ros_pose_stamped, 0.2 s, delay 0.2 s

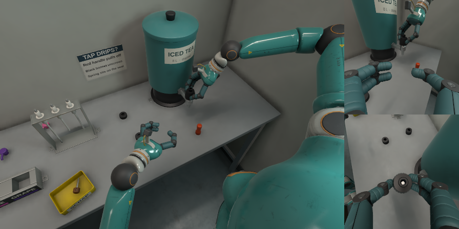R 506 -291 165, 35 40 -85, 81 -58 7, 31, tips 0 -25 145, 12 21 145, -12 26 146. L 458 -77 171, 26 -93 -26, -96 -27 0, 36, tips 0 27 130, 12 -26 130, -12 -26 131. Base. Camera 174 204 756, 41 -47 -78, -74 -67 1
right_pose: {position: {x: 0.5063, y: -0.2913, z: 0.1650}, orientation: {x: -0.850, y: -0.447, z: -0.260, w: 0.098}}
right_gripper: {position: 0.0311}
right_thumb: {thumb_x: 0.0000, thumb_y: -0.0246, thumb_z: 0.1447}
right_index: {index_x: 0.0115, index_y: 0.0215, index_z: 0.1455}
right_middle: {middle_x: -0.0115, middle_y: 0.0256, middle_z: 0.1463}
left_pose: {position: {x: 0.4582, y: -0.0775, z: 0.1712}, orientation: {x: 0.632, y: -0.482, z: 0.483, w: 0.366}}
left_gripper: {position: 0.0364}
left_thumb: {thumb_x: 0.0000, thumb_y: 0.0273, thumb_z: 0.1296}
left_index: {index_x: 0.0115, index_y: -0.0259, index_z: 0.1304}
left_middle: {middle_x: -0.0115, middle_y: -0.0264, middle_z: 0.1306}
base: {forward: 0.0000, left: 0.0000, turn_left: 0.000}

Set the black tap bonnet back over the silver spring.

right_pose: {position: {x: 0.5044, y: -0.2923, z: 0.1619}, orientation: {x: -0.936, y: -0.218, z: -0.273, w: 0.031}}
right_gripper: {position: 0.0162}
right_thumb: {thumb_x: 0.0000, thumb_y: 0.0051, thumb_z: 0.1317}
right_index: {index_x: 0.0115, index_y: 0.0018, index_z: 0.1381}
right_middle: {middle_x: -0.0115, middle_y: -0.0016, middle_z: 0.1354}
left_pose: {position: {x: 0.4587, y: -0.0778, z: 0.1713}, orientation: {x: 0.633, y: -0.483, z: 0.483, w: 0.366}}
left_gripper: {position: 0.0363}
left_thumb: {thumb_x: 0.0000, thumb_y: 0.0272, thumb_z: 0.1300}
left_index: {index_x: 0.0115, index_y: -0.0260, index_z: 0.1303}
left_middle: {middle_x: -0.0115, middle_y: -0.0260, middle_z: 0.1305}
base: {forward: 0.0000, left: -0.0001, turn_left: 0.000}
